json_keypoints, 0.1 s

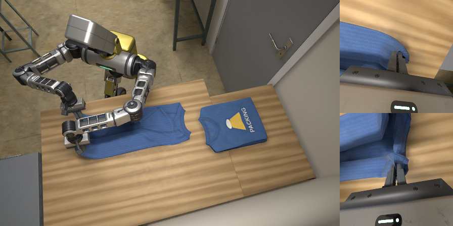R 405 -42 94, 29 23 -93, 54 -84 -4, 6. L 556 47 92, 21 5 -98, 52 -85 7, 3. Base. Camera 663 524 1223, -36 -9 -93, -31 95 3
{"right": {"points": [369.3, -69.8, 205.0, 397.8, -31.6, 94.1, 411.5, -53.2, 93.1]}, "left": {"points": [530.8, 41.4, 209.7, 561.6, 37.6, 93.2, 549.6, 57.1, 91.7]}, "base": [0.0, 0.0, 0.000]}

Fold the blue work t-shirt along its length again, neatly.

{"right": {"points": [369.5, -68.8, 205.9, 398.6, -31.6, 95.0, 411.0, -51.1, 94.1]}, "left": {"points": [529.7, 41.5, 210.8, 560.7, 37.4, 94.3, 548.5, 57.3, 92.7]}}
